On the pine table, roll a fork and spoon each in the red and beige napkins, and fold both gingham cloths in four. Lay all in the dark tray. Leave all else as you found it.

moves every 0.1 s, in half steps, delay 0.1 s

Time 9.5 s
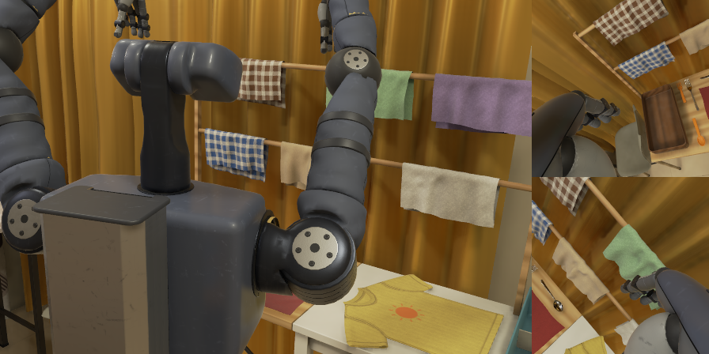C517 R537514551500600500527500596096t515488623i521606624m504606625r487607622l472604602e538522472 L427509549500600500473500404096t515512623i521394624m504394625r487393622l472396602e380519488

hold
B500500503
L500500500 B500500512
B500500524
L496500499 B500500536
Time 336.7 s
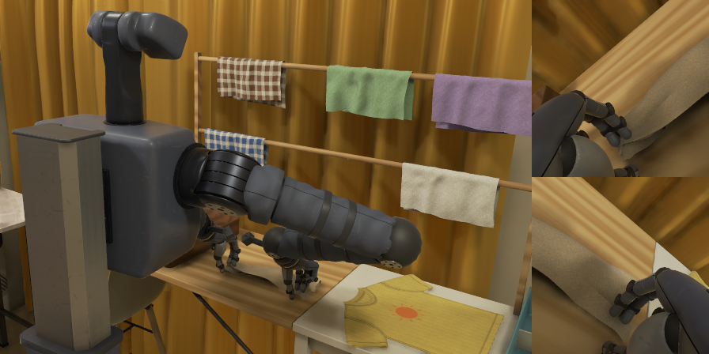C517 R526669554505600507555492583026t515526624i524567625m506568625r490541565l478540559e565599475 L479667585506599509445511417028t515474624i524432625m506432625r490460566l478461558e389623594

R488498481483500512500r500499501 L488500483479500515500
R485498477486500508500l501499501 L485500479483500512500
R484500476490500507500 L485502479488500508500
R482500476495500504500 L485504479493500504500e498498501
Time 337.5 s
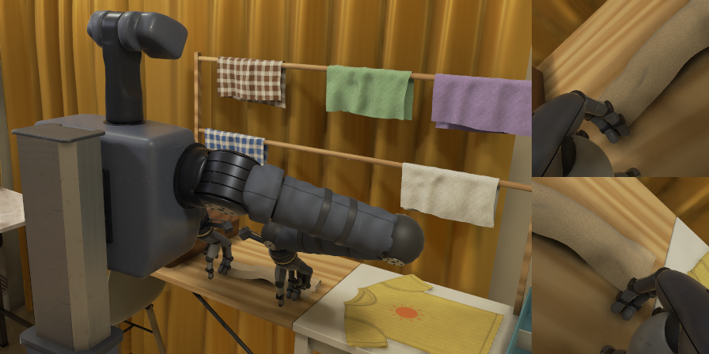C517 R520668544495600492555510583036t515521624i524572625m506573625r490540566l479539560e566597474 L473668575494600492445490417036t515478624i524428625m506428625r490460566l478461560e389622594

R496486493 L494490493
R501476496502500499500 L493478498502500499500
R504466499504500499500e506480492 L494466500504500499500
R504462501505500496500e506478498 L495462504505500496500
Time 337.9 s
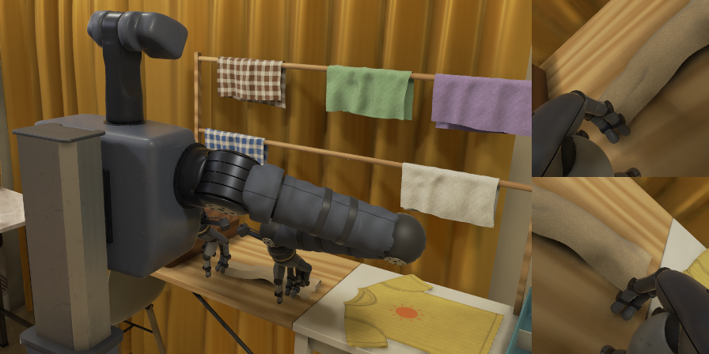C517 R519665543495600493555509583036t515521624i524572625m506573625r490540566l479539560e566596472 L471664574495600492445491417036t515478624i524428625m506428625r490460566l478461560e388622594

R512466511505500496500e504482499 L500468513505500496500
R522472525505500496500 L506474525505500496500
R534478542505500496500 L515478537505500496500
R538480551505500496500 L521480542505500496500
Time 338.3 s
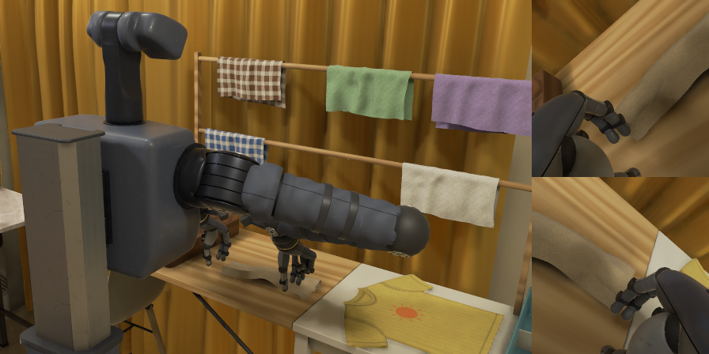C517 R523657547498600497555504583036t515521624i524572625m506573625r490540566l479539560e567592472 L472657578498600497445496417036t515478624i524428625m506428625r490460566l478461560e388620596

R534484544505500496500 L519486536505500496500
R524490532 L513490529e503484510
R513496517 L507494515502500499500
R504498505502500499500
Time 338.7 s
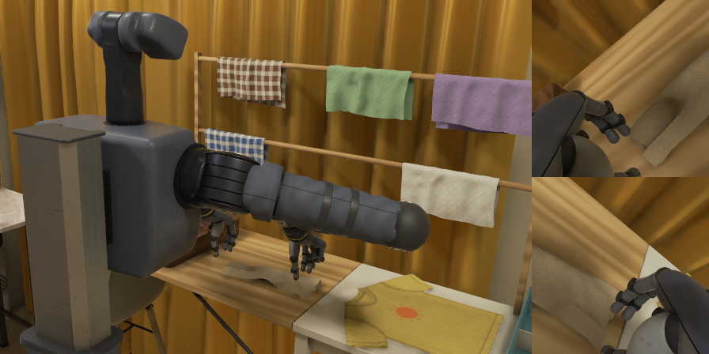C517 R530655555500600499555501583036t515521624i524572625m506573625r490540566l479539560e568590474 L476655586500600499445499417036t515478624i524428625m506428625r490460566l478461560e389616598

hold
hold
R507502510498498501500t500501500i500499500 L504502505500498500500t500497500i500503500m500503500
R513504523498494501500m500499500 L510504514498494501500t500495500i499503500m500502500
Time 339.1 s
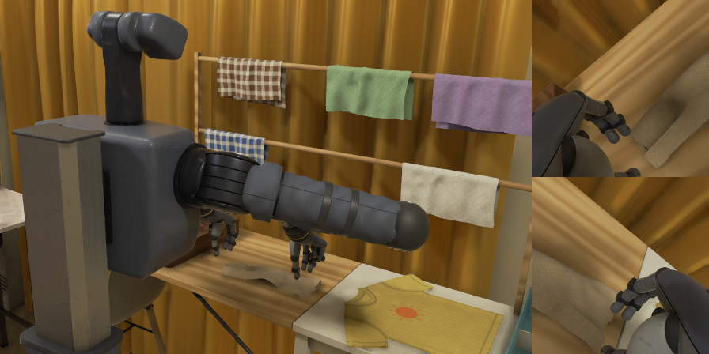C517 R530655556500600500555500583036t515521624i524572625m506573625r490540566l479539560e568590474 L476655586500600500445500417036t515478624i524428625m506428625r490460566l478461560e389616599

R521506535497492503500 L517508520496490501500t500498500i500502500m500502500
R525510542495490504500 L520510523495488504500t500494499i499503499m500502499r500500499l501500499
R525510542497488503500 L520510523495488504500t500501500i500501500m500501500r499500500l501500500
R524510537497490503500 L518510520496488501500i500500501r499500500
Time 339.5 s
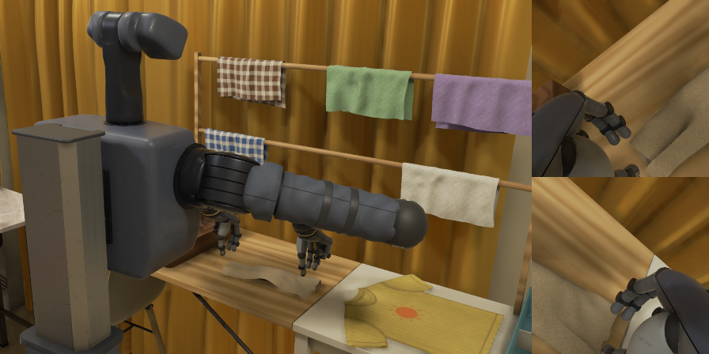C517 R535657564498600497549504587034t515522624i524571625m506572625r490540566l479539560e568590477 L480656590498600496451496413028t515473624i523432625m506431624r490460566l479461559e392617598

R516514526496494501500 L512516513496490501500i500499501m500500501r500500501
R512518519498496501500 L509518508497492503500
R510520514498496501500e500500513 L506520507499494502500
R507520510496496501500 L505522503498496501500
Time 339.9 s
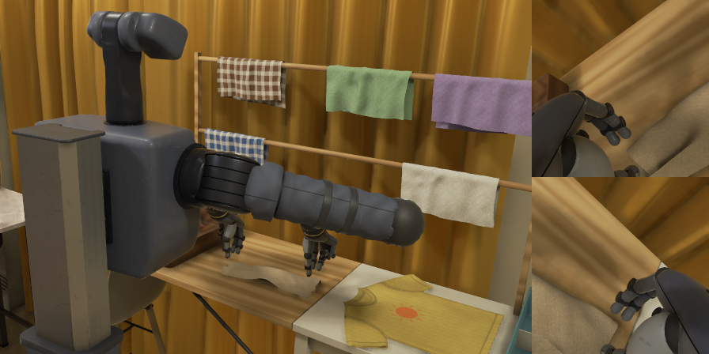C517 R538660569497600494545507589034t515522624i524571625m506572625r490540566l479539560e567591481 L483660593496600493458493410030t515476624i523431626m506431625r490460567l479461560e396618597

R505518509 L502518501
R504512505 L502512501498498501500
R501506502 L502506501
hold
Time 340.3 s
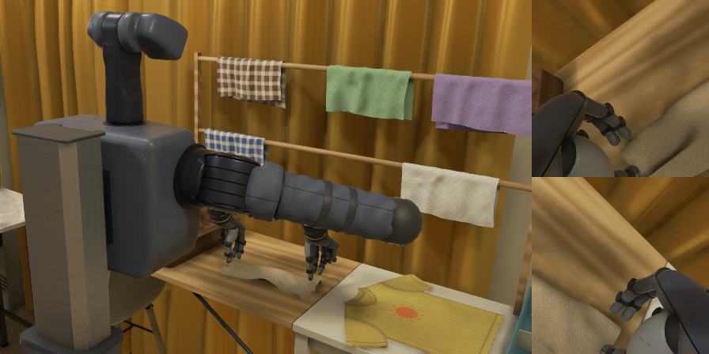C517 R540663571497600492544508590034t515522624i524571625m506572625r490540566l479539560e567592483 L483664593496600492460491409030t515476624i523431626m506431625r490460567l479461560e397619596

hold
L498500501
hold
hold
R500506500 L500506500
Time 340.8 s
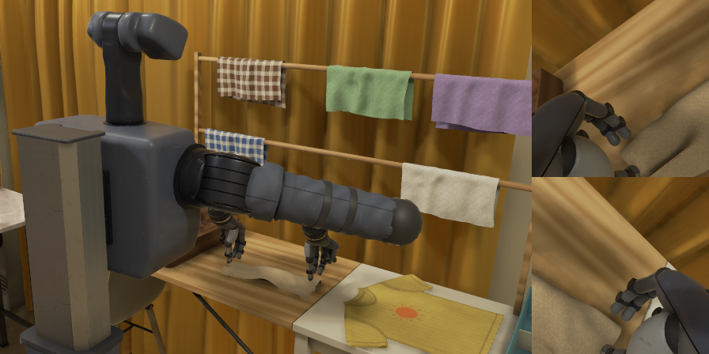C517 R539664571497600492544508590034t515522624i524571625m506572625r490540566l479539560e567592483 L483664593496600492460491409030t515476624i523431626m506431625r490460567l479461560e397619596

R500512500 L502512501502500499500
R498518501502498499500 L502518501504500499500
R496522501504498499500 L502522501e499504496
R496522501504500499500 L502522501503500497500e498502499
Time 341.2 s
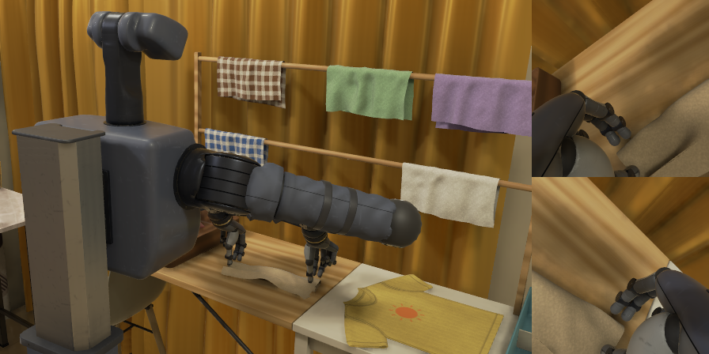C517 R539666571497600493543508590034t515522624i524571625m506572625r490540566l479539560e567593483 L484666594497600493460492409030t515476624i523431626m506431625r490460567l479461560e397620595

R498516499t500503500i500497500m500497500 L501516502t500497500i500503499m500503500
R498508501504500499500t501507499i500496499m500497499l500500499 L498508501502500499500t500494499i500505499m500503499r500500499l500500499
R500502500t501517496i499492498m500492498r500500497l500500498 L500502500502500499500t500497500m500503500l500501500
R499500498502500499500t502525492i499488497m500488496l501500497 L499500498502500499500t500497500i500501500
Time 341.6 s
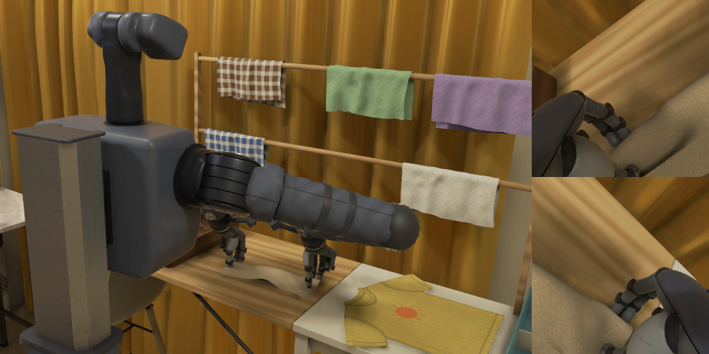C517 R539670572498600496543505590029t515525624i524569625m506570625r490540566l479539560e566595483 L484670594498600495459495409026t515473624i523433625m506433625r490460566l479461560e396621595

R499500498502500499500t502521493i499489498r500500497 L499500498504500499500t501489497i500504499m500506498r500500498l500500499
Rt501514495i499491498m500492497r500500497l501501497 Lt502479493i499509497m500511496r500500497l501500497
R500500500501500498500i499494499m500495499r500500497 L500502500t502477492i499512497m500512496
R500500500503500497500t501507498i499493498m500495499r500500497l500500498 L500502500502500499500r500500497l501499497
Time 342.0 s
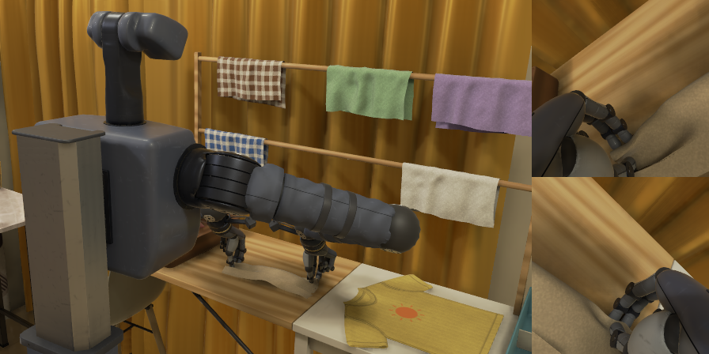C517 R539670571498600497543504590000t517546618i523559623m506559622r490540563l479539557e566595483 L484670594498600497459497409009t516463622i523439624m506439623r490460564l479461558e396621595

Rt501508497m500494499r500500497l500500498 Li499507498m499506498r500500497
R500500500502500499500t501509497i499492498l500500498 L500500500501500498500t501489496i499508498m499507498l501500498
R500502500502500499500t501510497i499491498m499493498r500501497l500501498 L500500500501500498500t501488495i499509497m499508497r500500497l500500498
R500500500502500499500t501511496i499490497l500501498 L498500499502500499500i499510497l500500498
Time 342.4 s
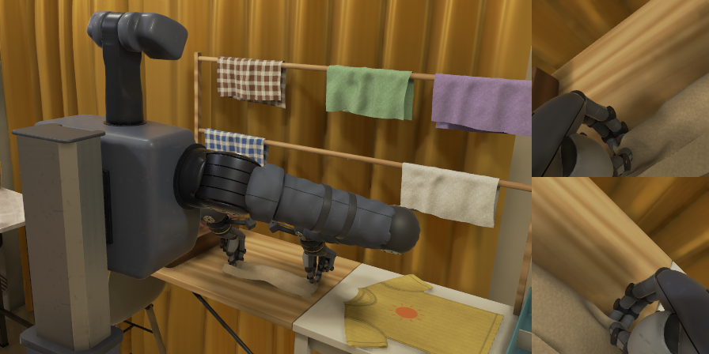C517 R539670571499600499543501590000t517546619i523559624m506557623r490540559l479539554e566596482 L484670594499600498459498409000t516457620i523442624m506443623r490460561l479460555e396622594

R499500498502500499500i499489496m500492497 L499500498502500499500t501486495i498510497m500509497r500499497l500500498
Rt500512495i499488496r499501499l500501499 L500500500502500499500l500499498
Rl500501499 Li498511496
Rt500513495m499493497r500501499 Lt501484494i498512496m500510496r500499498
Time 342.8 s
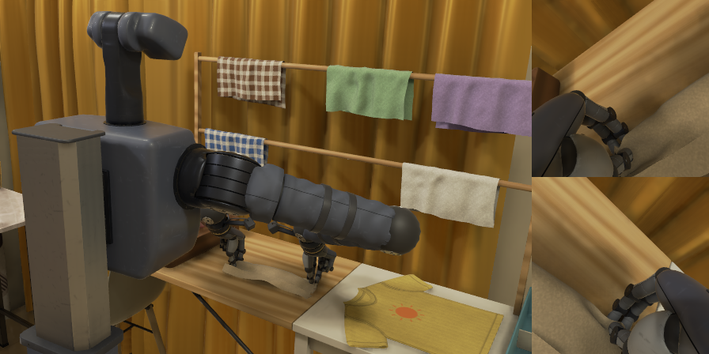C517 R539670571500600500543500590000t518546620i523558625m506555623r490541557l479541552e566596482 L484670594500600500459500409000t517457621i523442625m506444624r490459558l479460553e396622594

Rr500502499l500501499 Lt501484493l500499499
Li498513496m499510495r499499499
Rt500514494i497487495m500493497 Lm499511494r499498499l500499499
Lt501483493m499511495
Li498513495
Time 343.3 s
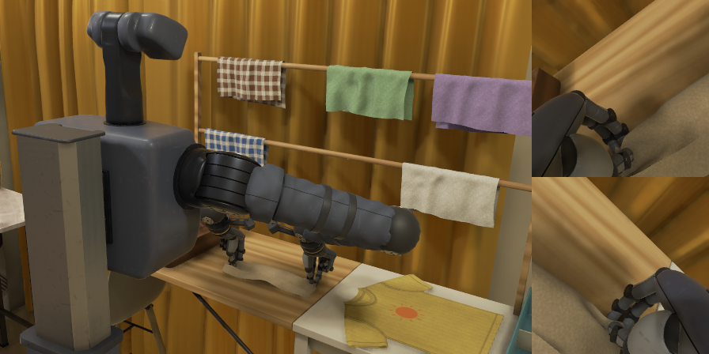C517 R539670571500600500543500590000t518547621i524559625m505553623r490543556l478542551e566596482 L484670594500600500459500409000t517457622i523442626m507444625r490458556l478458551e396622594

Ri498486495m500493497 Li498514495
R500496500502502499500 L501496502502500499500t501482492
R500490500504502499500 L502492501504500499500m498511494
R500486500505502496500t500515493i497486495 L503486503506502498500t501481492m498512494
R500480500509502495500m500493497 L504480505507504496500
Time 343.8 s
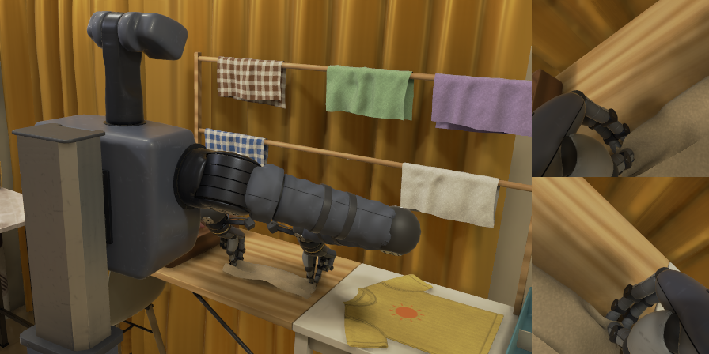C517 R539669571500600501544499590000t518546621i525558625m506553623r490543556l478542551e566596481 L484669594500600501459501409000t517457622i524443626m507445625r490457556l478458551e396622594

R500476500509502495500 L503478511509504495500
R502476499509504495500i497486495 L505478511511504495500i497515494
R502480501509504495500t500516493 L507480510509504495500
R502484499507502496500i497485494m499493496 L505482509505504496500
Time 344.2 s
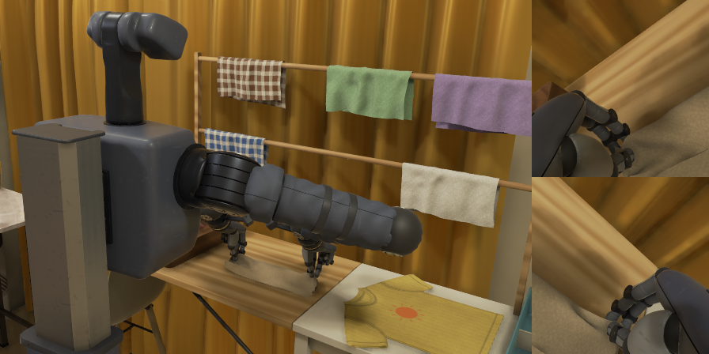C517 R539664572504600508546491589000t518546621i524558626m506553623r490543556l478542551e567595479 L485664596504600508457509410000t517457623i525442626m505445625r490457556l478458551e395620596

R502490499 L502490506504502499500
Rm499492496 Lt500480491
L500500500
hold
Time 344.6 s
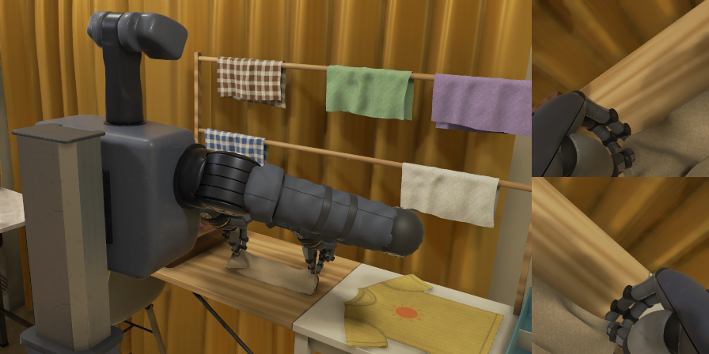C517 R540662572506599511546488588000t519546622i525558626m506552623r490543556l478542551e567595478 L486662598505599511455512411000t518457623i526443626m505445625r490457556l478458551e395619596

Rt499517492
hold
hold
hold
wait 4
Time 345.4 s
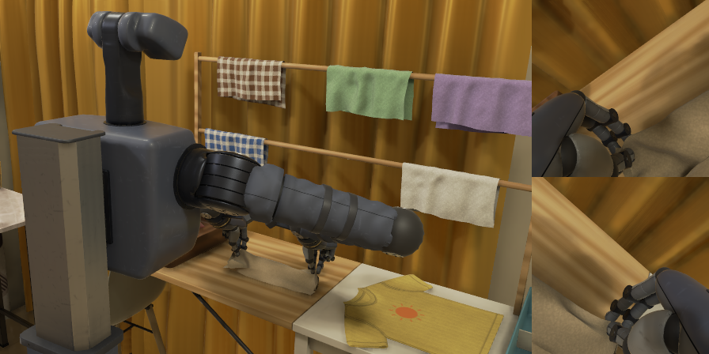C517 R540662572506599511546488588000t519546622i525558626m505551623r490543556l478542551e567595478 L486662598505599511456512411000t518457623i526443626m505445625r490457556l478458551e395619596

hold
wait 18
R501496502502502499500 L501496504502502499500
R501490502t501523488i495482493m500490495 L504490507t501474487i495518493m500515492
R501484504504504499500t501525486i495481492m500490494 L508484512503504497500t502472485i494519492m500516491
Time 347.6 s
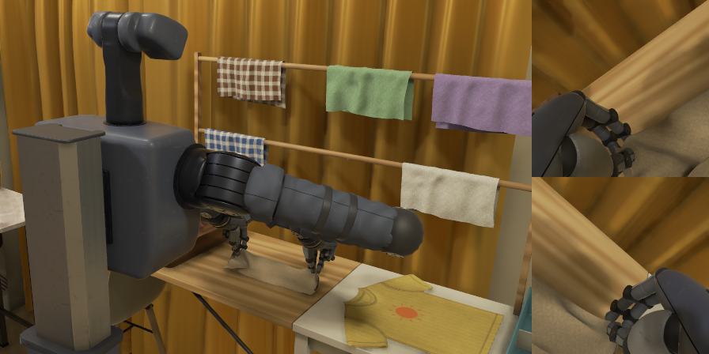C517 R540661572506599511547487587000t519546622i525558626m505551623r490543556l478542551e567595478 L486661598506599512455513412000t518457623i526443626m505445625r490457556l478458551e395619596

R504480505507506496500i495480492m499489494 L509480516507506496500
R504478507507504496500t501526486 L510478518507506496500
R504478507505504496500 L510478518505506496500i498521491e499482511
R506478507505504496500i496479491 L510478518505504496500e501480510
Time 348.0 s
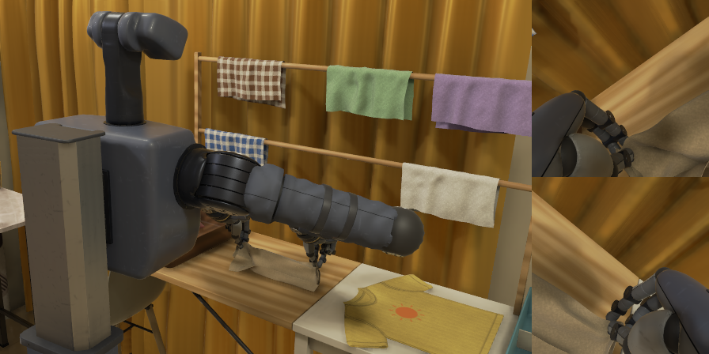C517 R541657573509598516549482585000t518548621i524559626m503545620r490543556l478542551e567595478 L489657602509598515452518414000t517457622i520442626m505447624r490457556l478458551e395617598

R506478507505502496500m502496498 L512478517505504496500
R507476508505502496500t501524486 L512478517505504496500
R507476508505502496500t502519488i492481492 L511480515506504498500
R504482505504502499500t500520488m499495497 L508482512504502499500
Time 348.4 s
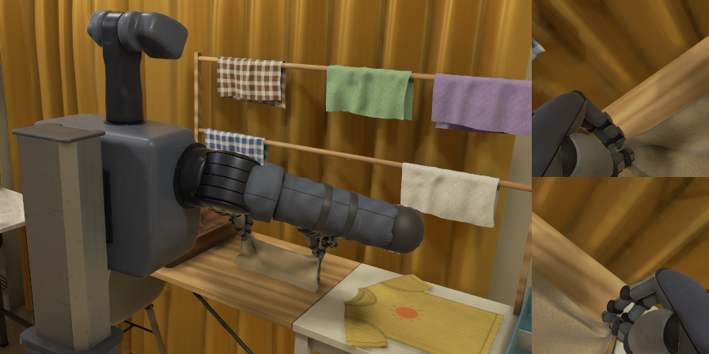C517 R542652575512597519551477583000t520552620i530556626m506544620r490543556l478542551e567594478 L491652606512597519450522417000t517457622i517443626m505448624r490457556l478458551e395613600

R503488503 L505488509501502498500
Ri491481492 L501494504
hold
R500498500
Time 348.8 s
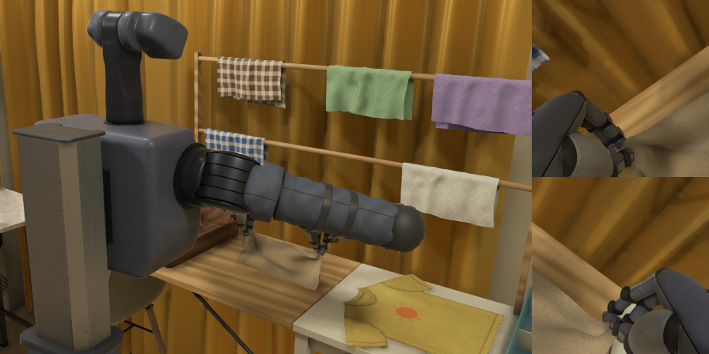C517 R543650576512597520551476583000t519552620i529556626m505543619r490543556l478542551e567593478 L492650608513597520449524418000t518457622i517443626m505448624r490457556l478458551e395612600

Re501494504 L500500500
R500500500
hold
hold
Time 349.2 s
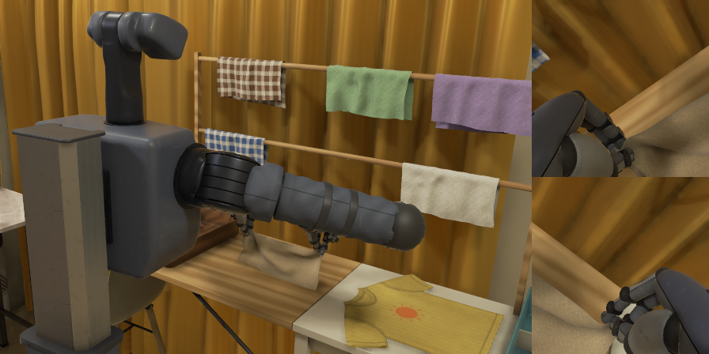C517 R543650576512597520551476583000t519552620i530555626m505543619r490543556l478542551e567592478 L492650608513597520449524418000t518457622i517443626m505448624r490457556l478458551e395612600

hold
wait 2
R504492505502500499500 L504492507502500499500
R508484512501502498500 L511484515
R511478515501502498500 L515480521502502499500
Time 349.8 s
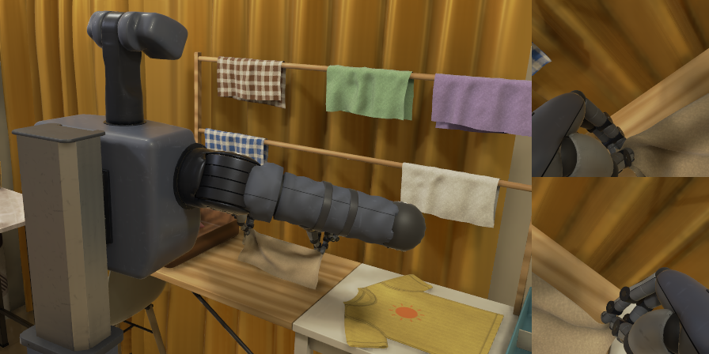C517 R544648577513597521551476582000t519552620i530555626m505543619r490543556l478542551e567592479 L493649609513597521449525418000t518457622i517443626m505448624r490457556l478458551e395612600

R512476517502502499500 L513478523502504499500
R509476516504502499500 L511480522503504497500
R508480512505504496500 L509484516505502496500
R505484511 L506488513
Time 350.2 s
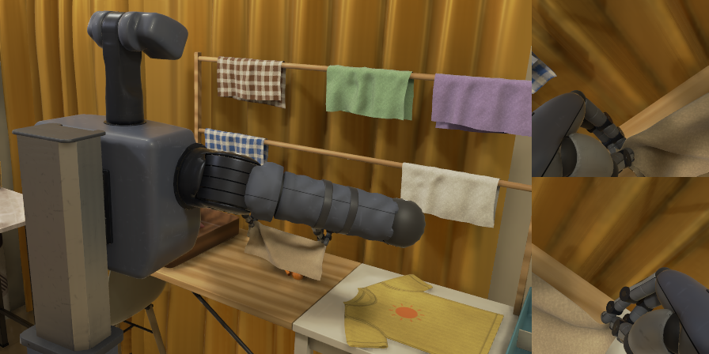C517 R546644581514596523553473581000t519552620i530555626m505543619r490543556l478542551e567591480 L496645613515596522447527419000t518457622i517443626m505448624r490457556l478458551e396609602

R504488507503502497500m500496498 L505490509503502497500
hold
hold
Rt502515491
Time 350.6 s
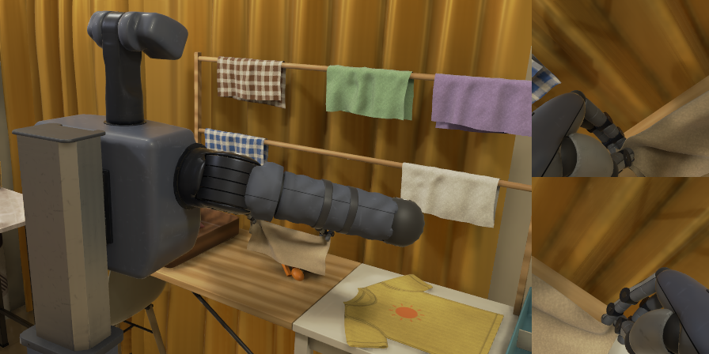C517 R547642582516596524553471579000t516562615i525547623m505541618r490543556l478542551e567591481 L497643615517596524447529421000t518457622i517443626m505448624r490457556l478458551e396609602

Rt503506497i496494497m500499500
hold
Ri496494497
Rt504506496i497492496
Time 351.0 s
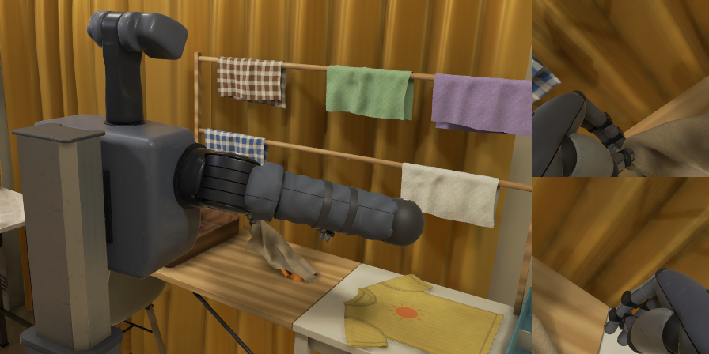C517 R547642582516596524553471579000t515565614i523545622m505541618r490543556l478542551e567591481 L497643615517596524447529420000t518457622i517443626m505448624r490457556l478458551e396609602

hold
hold
Rt503503498i497496498m501500500r500501499
Rt501496503i498500500m501503502r500501498l500501498
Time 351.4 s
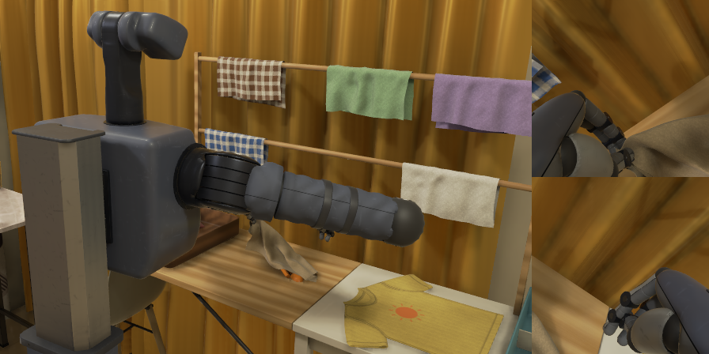C517 R547642582516596524553471579000t515565613i524543621m505541618r490543556l478542551e567591481 L497643615517596524447529420000t518457622i517443626m505449624r490457556l478458551e396609602

Rt500489507i499503501m501506504
Rt497484509i501503500m501509505
R498500501500496500500t497480510i501504500m500512505r500499501l500499501
R498500499498492501500t496472511i502511500m500517505r500498506l502497504
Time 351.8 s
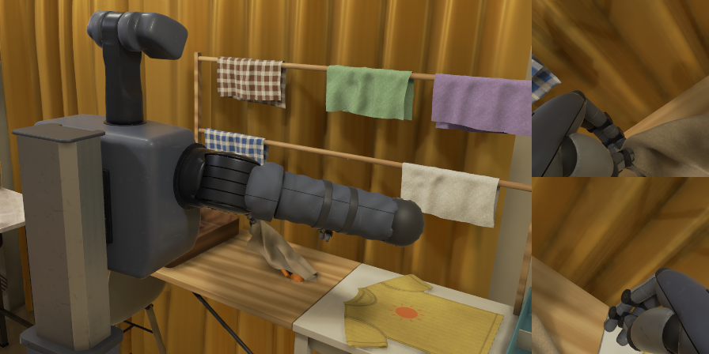C517 R547642582516596524553471580000t517565614i524547622m505541619r490544554l478543549e567591481 L497643615517596524447529420000t518457622i517443626m505448624r490457556l478458551e396609602

R497502497497488503500t496470511i503515501m500523505r500497511l501497508
R493504498497482503500t495464512i504517501m499521505r500498509
R491504497497476503500i504514502m499518505l500499504
R490504495497472503500t496473508m500511504r500500502l500500502
